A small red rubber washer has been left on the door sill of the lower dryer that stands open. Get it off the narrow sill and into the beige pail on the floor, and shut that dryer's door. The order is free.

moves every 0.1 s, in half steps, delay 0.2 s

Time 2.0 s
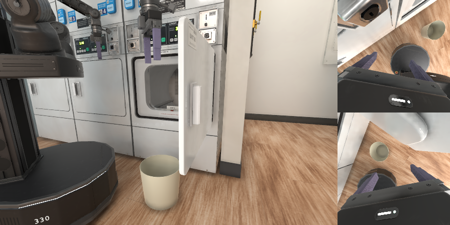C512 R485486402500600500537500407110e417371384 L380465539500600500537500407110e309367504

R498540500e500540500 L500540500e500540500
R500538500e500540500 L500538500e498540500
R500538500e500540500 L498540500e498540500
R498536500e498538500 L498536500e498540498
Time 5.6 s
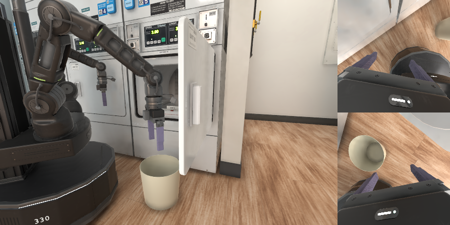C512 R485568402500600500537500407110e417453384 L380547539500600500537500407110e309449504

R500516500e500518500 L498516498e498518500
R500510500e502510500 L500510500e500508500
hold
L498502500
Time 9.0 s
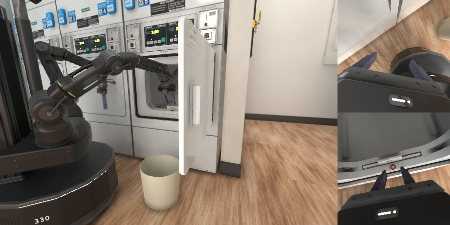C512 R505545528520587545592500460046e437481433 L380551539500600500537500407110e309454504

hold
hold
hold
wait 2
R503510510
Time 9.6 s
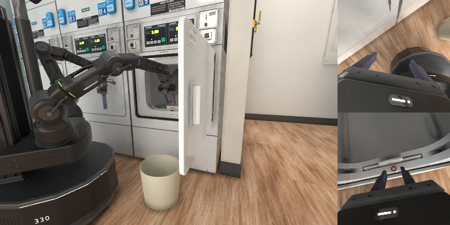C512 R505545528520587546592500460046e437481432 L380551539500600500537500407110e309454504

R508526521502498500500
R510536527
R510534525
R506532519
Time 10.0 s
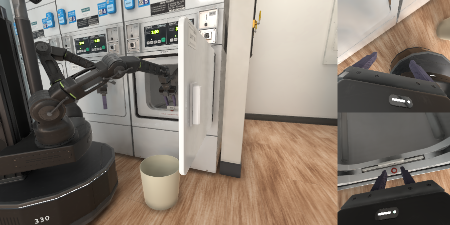C512 R506550532519587546592500461046e438487436 L380551539500600500537500407110e309454504

R505530510
R503524506
R502520502
R500510498
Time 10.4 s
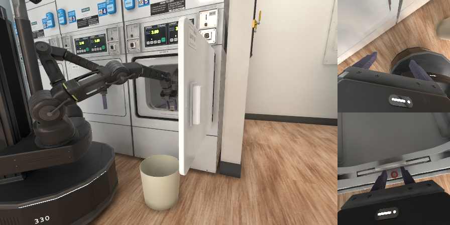C512 R507557536519586546592500461046e439492440 L380551539500600500537500407110e309454504

hold
hold
R500508498500500500472
hold
hold
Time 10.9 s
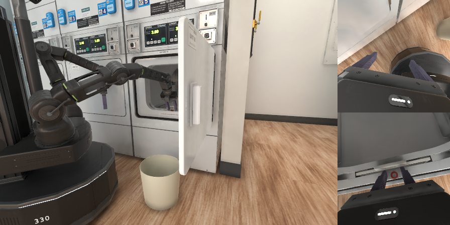C512 R507557536520586547592500461046e439491439 L380551539500600500537500407110e309454504

hold
hold
hold
hold
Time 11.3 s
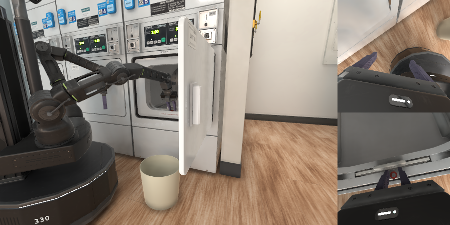C512 R508557535520586547592500461023e439492439 L380551539500600500537500407110e309454504

hold
R496508500498500502494
hold
hold
R496508500500500500500
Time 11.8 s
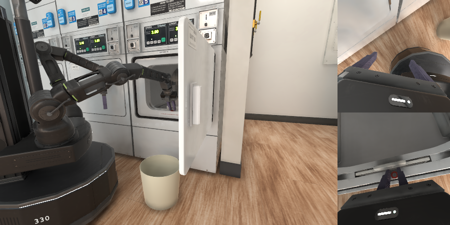C512 R508557535520586546592500461023e439492440 L380551539500600500537500407110e309454504

hold
hold
hold
R496486498
R493466493498500502500
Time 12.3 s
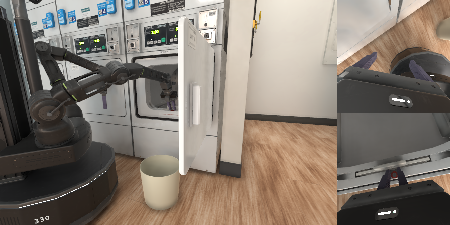C512 R508557535520586547592500461023e439491439 L380551539500600500537500407110e309454504

R487450469498500502500
R475454440494500503500
R465474415492500505500
R460500402489500507500
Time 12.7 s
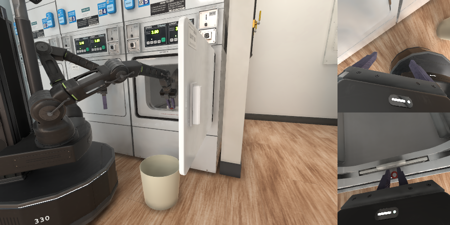C512 R505550531519587545592500461023e438483433 L380551539500600500537500407110e309454504

R462524398485500509500
R468542399481500510500
R474556401479502510500
R478564408479502510500
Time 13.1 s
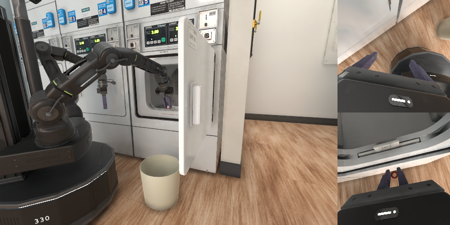C512 R498552510515592537592501460023e435472420 L380551539500600500537500407110e309454504

R480568408479500512500
R480566410479500512500
R482564410479502510500
R482564410479502510500
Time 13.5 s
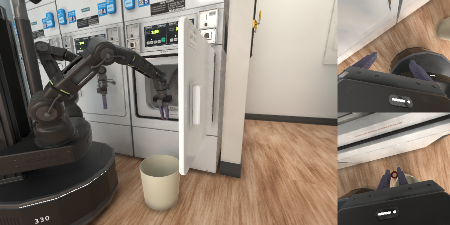C512 R492568487506598521591503459023e435471415 L380551539500600500537500407110e309454504

R481568412479500510500
R481570416479500510500
R483570420481502508500
R484570424485502509500
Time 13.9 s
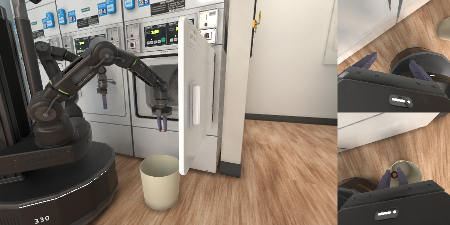C512 R488583468499600505591503458023e437473413 L380551539500600500537500407110e309454504

R484570430485500507500
R485568439488500505500
R490554453492500503500
R495536469494500503500
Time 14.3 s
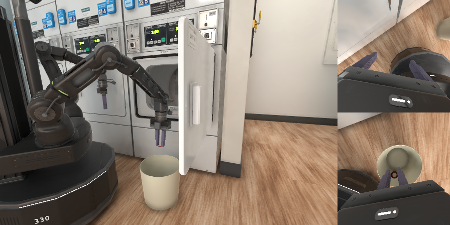C512 R485597454494600495590504457023e441478413 L380551539500600500537500407110e309454504

R497518486
R498504496
hold
hold
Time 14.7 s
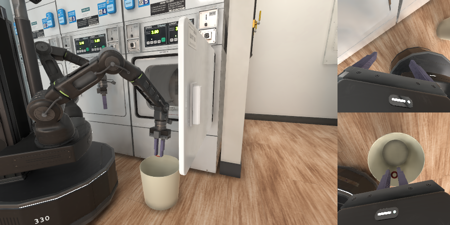C512 R484605448492599491590504457023e443480413 L380551539500600500537500407110e309454504

hold
hold
hold
R500498502
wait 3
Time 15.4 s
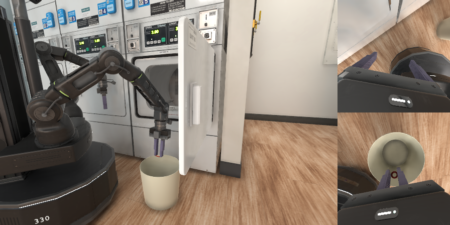C512 R484604448492599491590504457023e443480413 L380551539500600500537500407110e309454504

R500528498500502500500
R502558498
R504578498500504498500
R504588498
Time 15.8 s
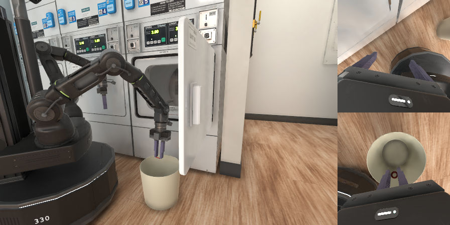C512 R485613448491599491590504456023e445484415 L380551539500600500537500407110e309454504

R502596498
R502596498500500498500
R502594498
R500594500
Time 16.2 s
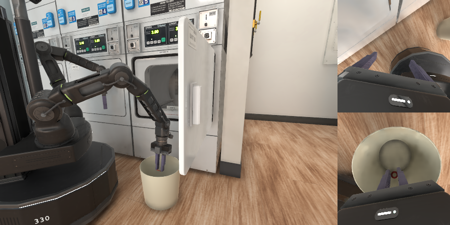C512 R485635448491599491589503455023e451498420 L380551539500600500537500407110e309454504

R500592500
R500588500
R500572500
R500556500
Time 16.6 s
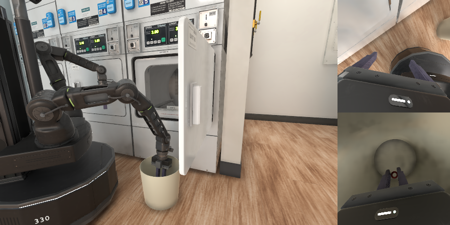C512 R485655448491599491589503455023e454516423 L380551539500600500537500407110e309454504

R500544500
R500534500500500500523
R500518500
hold
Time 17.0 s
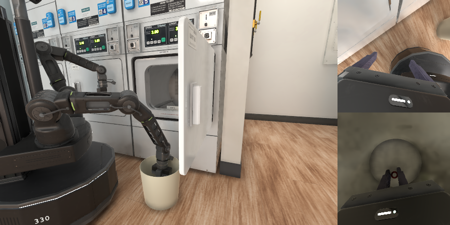C512 R485664448492599491589503455023e454526425 L380551539500600500537500407110e309454504

hold
hold
hold
hold
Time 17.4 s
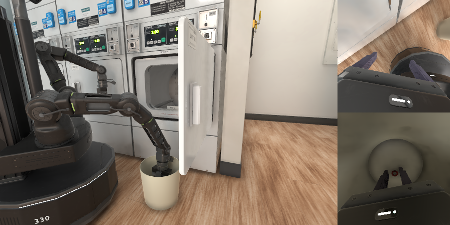C512 R485664448492599491589503455046e453527425 L380551539500600500537500407110e309454504

hold
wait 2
R500470500
R502438500
R502412500e501424484
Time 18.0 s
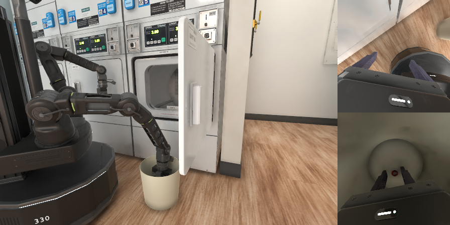C512 R485660448492599491589503455046e454524425 L380551539500600500537500407110e309454504

R500398500e496414482
R500390502e488408481
R500388502e484414479
R500388500
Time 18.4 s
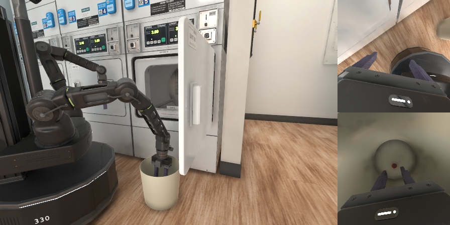C512 R485637448492599491589503455046e452505421 L380551539500600500537500407110e309454504

R500388498
R500388500
R499390494500502500497
R500398474504502496500
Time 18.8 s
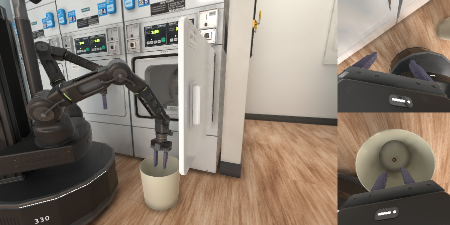C512 R485613448492599491589503455046e447487415 L380551539500600500537500407110e309454504

R500410450508502495500
R500434426515504493500
R500458408517504489486
R501474398519504488500
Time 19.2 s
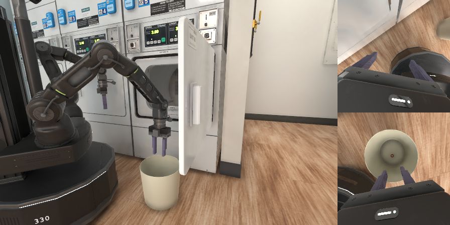C512 R485596435498600500588502453039e437472402 L380551539500600500537500407110e309454504

R501480396521506488492
R501480394519506488500
R501480396519504488494
R501480398521504488500
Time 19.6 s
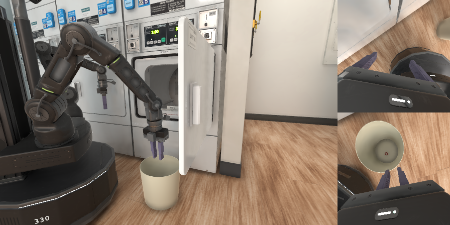C512 R486591412508599515586500449022e426464383 L380551539500600500537500407110e309454504

R501480396521506486494
R501480396519504486500
R501478394519504486495
R501478394521504488500
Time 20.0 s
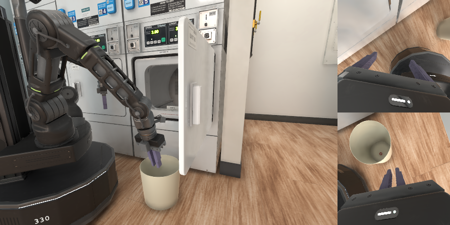C512 R486586389519594529584499446010e415462370 L380551539500600500537500407110e309454504

R503478394521504488500
R511476397521504486500
R520474401521504484492
R538468409521504484500
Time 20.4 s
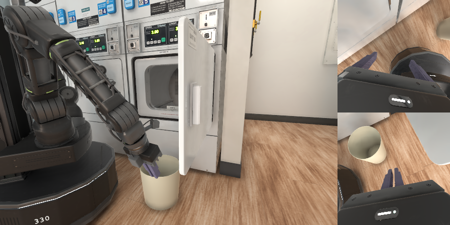C512 R487582368528587541582500443008e410465361 L380551539500600500537500407110e309454504

R557464419521504484500
R576460434521502486500
R589458449519500486500
R597458464519500486500
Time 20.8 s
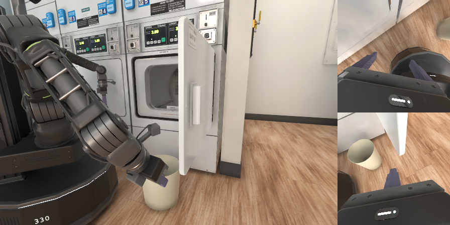C512 R501573349539573555581500442000e414476351 L380551539500600500537500407110e309454504

R600458480519502486500
R591464514517502485500
R579472543515502487500
R556482551511500491500
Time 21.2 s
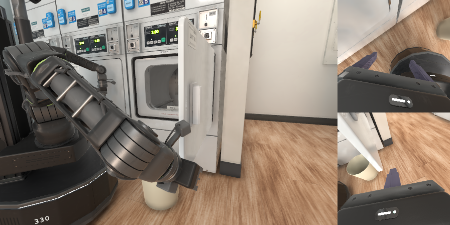C512 R522565348546561565581500442000e423492346 L380551539500600500537500407110e309454504

R532490543506500495500
R514494525
R503496508500502498500
hold
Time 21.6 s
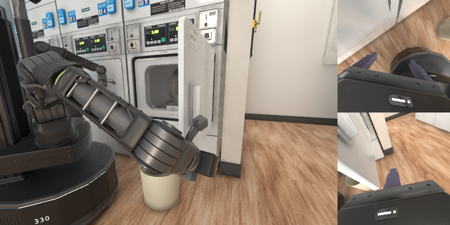C512 R528564355548556567581500442000e427495348 L380551539500600500537500407110e309454504

hold
R477498510
R454498520
R439498527500496500500
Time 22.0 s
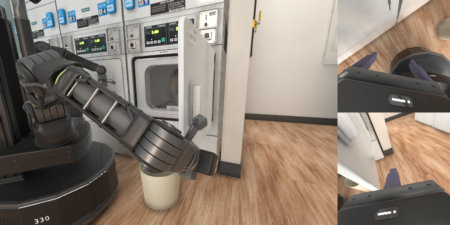C512 R526564356548556567581500441000e425492348 L380551539500600500537500407110e309454504

R435498531500492500500
R429498538500488500500
R422498546498482502500
R417498551496478502500
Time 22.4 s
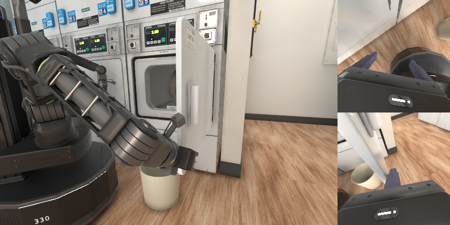C512 R510564364544556570585500447000e417482348 L380551539500600500537500407110e309454504

R413498561496476502500
R410498569498474504500
R414498573498474504500
R417498577496474502500
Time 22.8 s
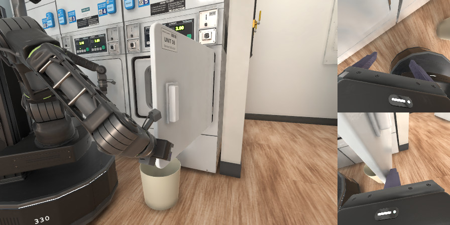C512 R491564378530559575593500462000e411472353 L380551539500600500537500407110e309454504

R421498582496476502500
R426498586496476502500
R430498588496476502500
R436498591496476502500
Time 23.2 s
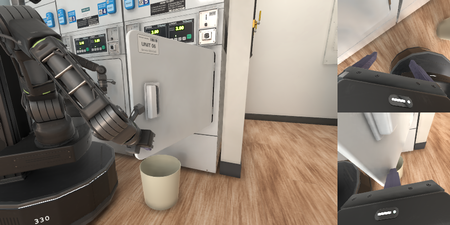C512 R474564396516562577598499480000e406463361 L380551539500600500537500407110e309454504

R440498593496476502500
R448498598496476502500
R451498600494476501500
R455498601496478500500
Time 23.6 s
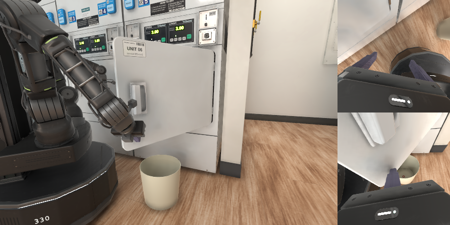C512 R463563415504564577600500495000e403458368 L380551539500600500537500407110e309454504

R461498601496482500500
R465498601498486500500
R467498604498492500500
R471500604
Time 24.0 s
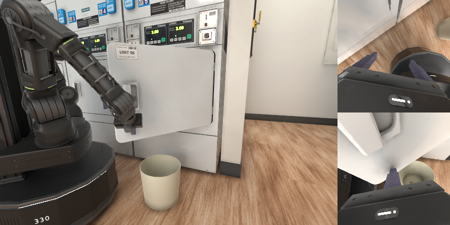C512 R453563440492567574599500510000e403456372 L380551539500600500537500407110e309454504

R475498604500502500500
R479498605502508500500e524510500
R483498607502512500500
R487498607502514500500
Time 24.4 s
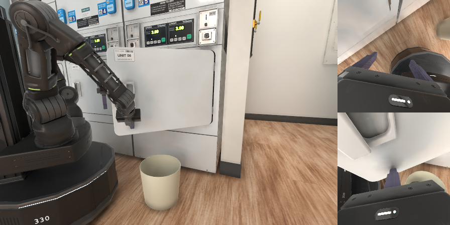C512 R448563461493567574600500509000e407457374 L380551539500600500537500407110e309454504

R493498608502516500500
R499498606502518498500
R503498609502518498500
R509496609502516500500
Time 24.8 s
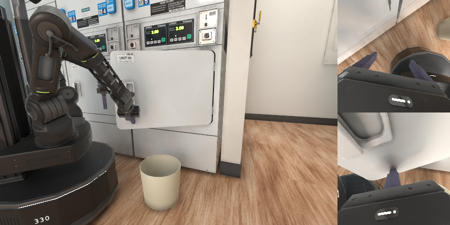C512 R446564485502566575600500498000e419462376 L380551539500600500537500407110e309454504

R515496608502516500500
R519498608502518498500
R523498606502518498500e566554568
R527498603502516500500e554550573
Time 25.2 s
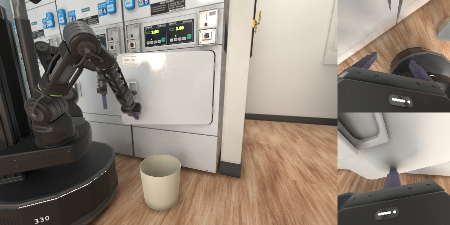C512 R448563509511566575599500486000e434470389 L380551539500600500537500407110e309454504

R530498595502516500500e538542575
R531498581502516498500e524534568
R530498567502514498500
R525498554502510498500
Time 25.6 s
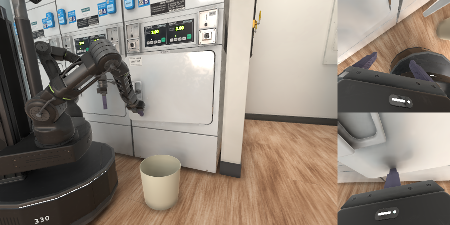C512 R454564531520565573596500474000e443479405 L380551539500600500537500407110e309454504

R522498544502510500500
R521498536502508500500
R521498534502506498500
R523498534
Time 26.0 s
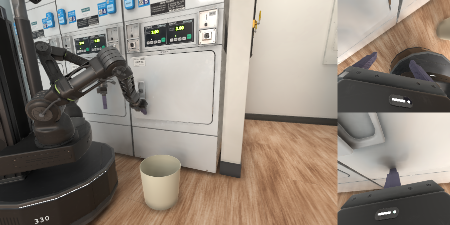C512 R456563539524565572595501468000e444482414 L380551539500600500537500407110e309454504

R523498534 L500500500
R520498528 L500500500
R500500500500500500510
R500502500500500500505
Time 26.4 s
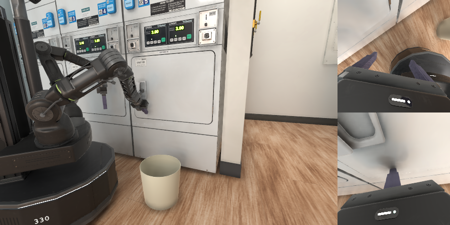C512 R458563542525565572594500467000e443482417 L380551539500600500537500407110e309454504

hold
hold
hold
R502498496
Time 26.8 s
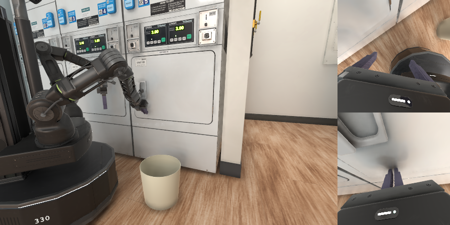C512 R457564542525565571594500467000e443482417 L380551539500600500537500407110e309454504

R494498477
R484496452500500500526
R480492428
R479486414500500500540e486470425
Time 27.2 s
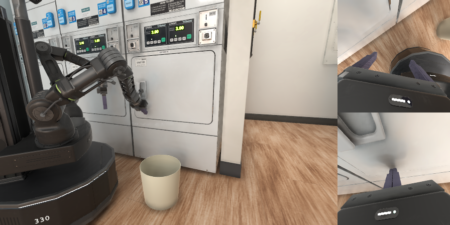C512 R455563537525565572594500467000e443480413 L380551539500600500537500407110e309454504

R479482412500500500540e477466422
R483482416500500500540e468462427
R489486435500500500540e469468445
R494490455500500500538e475478464
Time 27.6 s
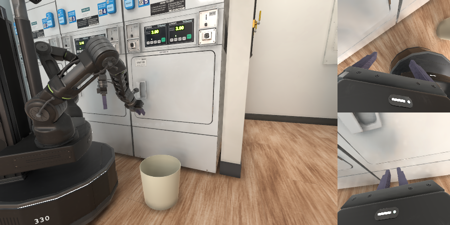C512 R451559516525565572594500467037e438473396 L380551539500600500537500407110e309454504

R496494478e485488483
R499498492e494496496
Re498498500
hold
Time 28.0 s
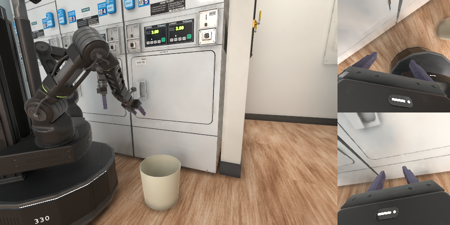C512 R450559512525565572594500467070e435470391 L380551539500600500537500407110e309454504

hold
hold
hold
hold
